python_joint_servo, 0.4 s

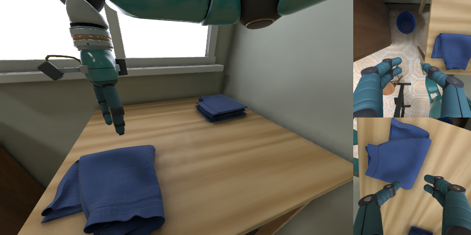R joints 88 34 -67 89 86 -93 63, 459 -26 885, -10 1 -100, 98 16 -9, 49, tips 0 -33 145, 12 33 146, -12 33 147. L joints 108 74 -88 112 -77 80 -44, 446 223 985, 1 0 -100, -21 -98 0, 43, tips 0 31 146, 12 -30 147, -12 -30 147. Torso joints 461. Base. Head -28 30. Camera 187 -42 1032, 77 -41 -50, -47 -88 0
right.servo_j([1.537, 0.599, -1.170, 1.557, 1.492, -1.620, 1.094])
right.gripper.move(0.049)
right.move_thumb(0.000, -0.033, 0.145)
right.move_index(0.012, 0.033, 0.146)
right.move_middle(-0.012, 0.033, 0.147)
left.servo_j([1.885, 1.297, -1.535, 1.946, -1.341, 1.396, -0.763])
left.gripper.move(0.043)
left.move_thumb(0.000, 0.031, 0.146)
left.move_index(0.012, -0.030, 0.147)
left.move_middle(-0.012, -0.030, 0.147)
torso.move(0.461)
base.move(0.000, 0.000, 0.000)
head.move(-0.487, 0.522)

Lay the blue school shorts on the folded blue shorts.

right.servo_j([1.484, 0.548, -1.180, 1.477, 1.467, -1.581, 1.283])
right.gripper.move(0.048)
right.move_index(0.012, 0.032, 0.146)
left.move_index(0.012, -0.029, 0.147)
left.move_middle(-0.012, -0.029, 0.147)
